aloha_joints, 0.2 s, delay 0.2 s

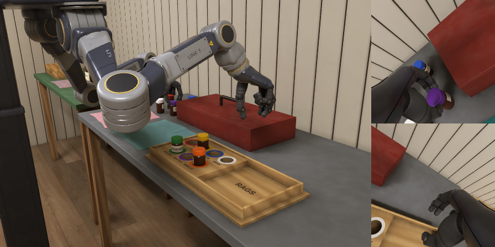R joints 90 68 -78 107 57 -73 23, 452 -420 204, 0 0 -100, 98 -20 0, 42, tips 15 18 124, 24 75 125, 6 76 125, -10 40 66, -21 39 60. L joints 19 33 -13 74 11 -70 -7, 612 276 66, -1 0 -100, -100 0 1, 29, tips 15 -26 124, 24 -71 125, 6 -70 125, -10 -40 62, -21 -40 56. Torso joints 615. Base. Camera -177 -1068 474, 51 80 -32, 84 -55 -4
[0.333, 0.572, -0.222, 1.292, 0.194, -1.214, -0.119, 0.31, 0.015, -0.026, 0.124, 0.024, -0.071, 0.125, 0.006, -0.070, 0.125, -0.010, -0.040, 0.062, -0.021, -0.040, 0.056, 1.575, 1.180, -1.360, 1.862, 0.997, -1.267, 0.397, 0.44, 0.015, 0.018, 0.124, 0.024, 0.075, 0.125, 0.006, 0.076, 0.125, -0.010, 0.040, 0.066, -0.021, 0.039, 0.060, 0.615, 0.000, 0.000, 0.000]

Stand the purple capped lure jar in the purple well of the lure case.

[0.331, 0.584, -0.221, 1.323, 0.193, -1.256, -0.110, 0.15, 0.017, -0.054, 0.114, 0.022, -0.053, 0.120, 0.006, -0.055, 0.120, -0.010, -0.040, 0.058, -0.021, -0.040, 0.053, 1.576, 1.179, -1.360, 1.863, 0.998, -1.267, 0.396, 0.44, 0.015, 0.018, 0.124, 0.024, 0.076, 0.125, 0.006, 0.076, 0.125, -0.010, 0.040, 0.065, -0.022, 0.039, 0.059, 0.615, 0.000, 0.000, 0.000]
